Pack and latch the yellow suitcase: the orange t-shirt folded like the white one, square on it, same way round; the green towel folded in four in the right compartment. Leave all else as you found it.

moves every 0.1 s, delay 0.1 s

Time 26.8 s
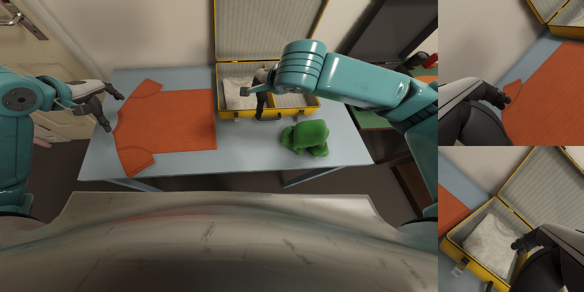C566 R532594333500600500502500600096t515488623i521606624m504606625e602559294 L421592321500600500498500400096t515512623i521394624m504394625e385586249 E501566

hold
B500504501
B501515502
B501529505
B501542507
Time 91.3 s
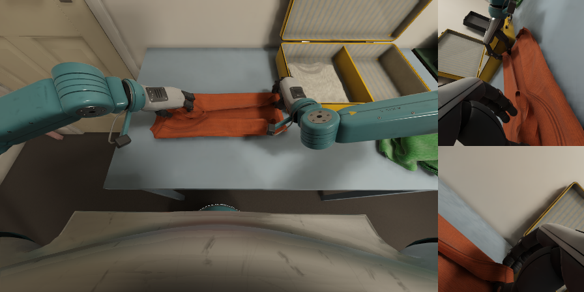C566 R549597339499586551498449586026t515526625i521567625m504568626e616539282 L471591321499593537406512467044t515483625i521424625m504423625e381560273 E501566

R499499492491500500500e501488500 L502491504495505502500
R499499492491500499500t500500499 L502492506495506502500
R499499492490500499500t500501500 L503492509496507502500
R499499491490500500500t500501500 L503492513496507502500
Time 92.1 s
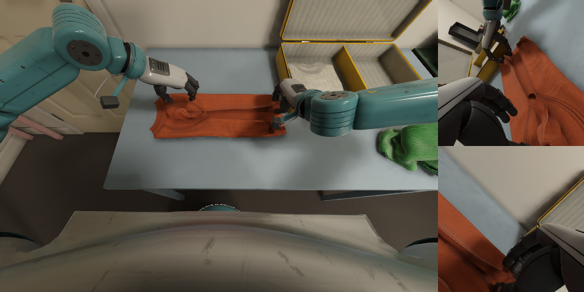C566 R549597331500596527498473596026t515526625i521567625m504568626e617532281 L473585328500597523401504483044t515483625i521424625m504423625e388556284 E501566

R500500496496500500500 L503497509499503501500
R500500498 L501498505
hold
hold
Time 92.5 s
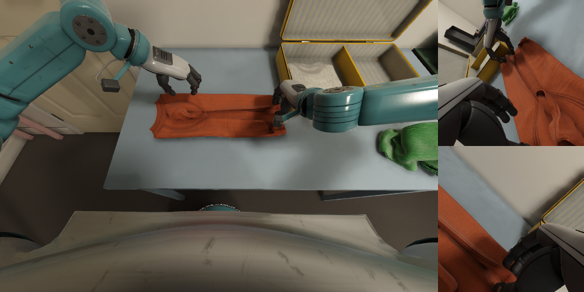C566 R548597329499598521498479598026t515526625i521567625m504568626e617531281 L474583333500598521401502488044t515483625i521424625m504423625e391555287 E501566

hold
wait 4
R500499500499499500500t500499500i500501500m500501500 L501504503499501500500
R500497500498498499500 L502507505499502500500
R500494501497496499500 L503512507498504501500
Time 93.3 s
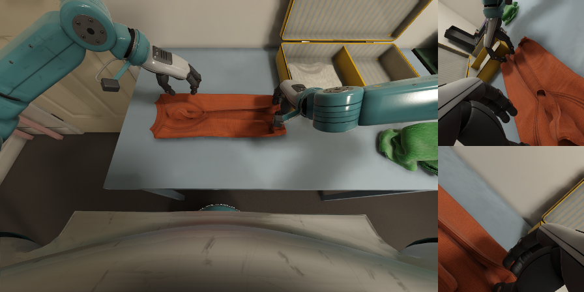C566 R548597329500598520497480598027t515526625i521568625m504568626e618530281 L475584334500598520401502489044t515483625i521424625m504423625e392556288 E501566

R500491500495494499500 L504515507498506501500
R501488498494491499500e506486490 L504516505498506501500
R500486497495488498500e506484489 L503515501499505501500
R500486495495486498500 L502512496499503501500
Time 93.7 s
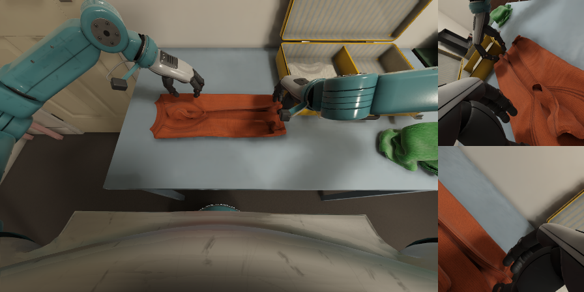C566 R549594329500599514489486598028t515526625i521568625m504568626e619526279 L476589336500598518400501495044t515483625i521424625m504423625e395558289 E501566

R500487493496485498500 L501509494
R500489492496484499500 L500506492
R500492491497484499500 L500504491e494499496
R501495492497485499500 L501503490
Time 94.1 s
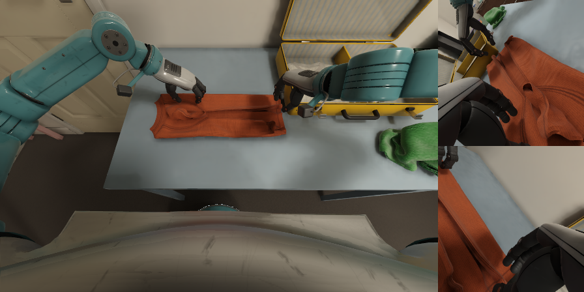C566 R548588325500600508465493593028t515526625i521568625m504568626e623521271 L476594333499598517400500498044t515483625i521424625m504423625e394559288 E501566

R501498493498485499500 L501502489499500500500
R501499493498485499500 L500501486
R501499492498484499500e507504490 L500501484499500500500
R501498491498484500500 L501501481499500500500
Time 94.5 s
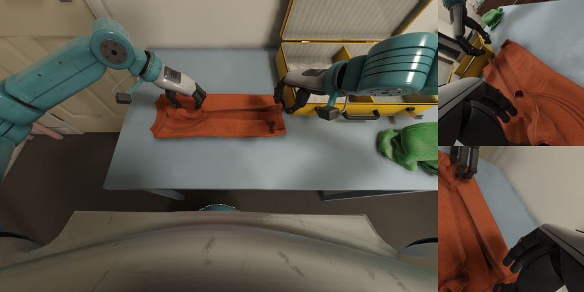C566 R549587322500600505448496585028t515526625i521568625m504568626e625521268 L476594329499599517400500498044t515483625i521424625m504423625e392559287 E501566

R502499490498484500500 L501501479
R502499489498485499500 L500501477499500500500
R502499489498485499500 L500501476
R502499490499486500500 L501501477498500500500
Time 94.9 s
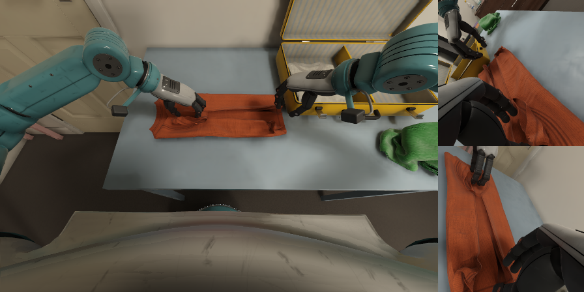C566 R549586318500600502430498571028t515526625i521568625m504568626e628522264 L477595320499599516400500498044t515483625i521424625m504423625e390559284 E501566

R502500491499488500500 L501500480
R501500493499491499500 L501500484
R500500495499493499500 L500500489
L500500494
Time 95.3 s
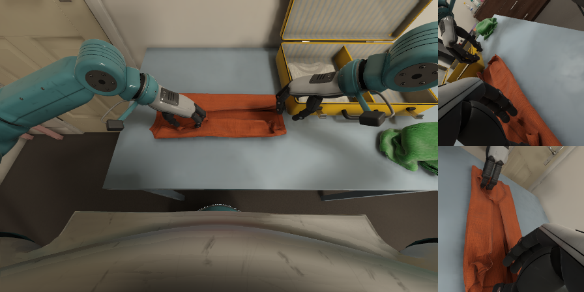C566 R550586314500600501419499558028t515526625i521568625m504568626e629523262 L477595311499599514400500498044t515483625i521424625m504423625e387560282 E501566

hold
hold
hold
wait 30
R500501499500499500500 L501495500499499499500t500493500i500505500m500504500
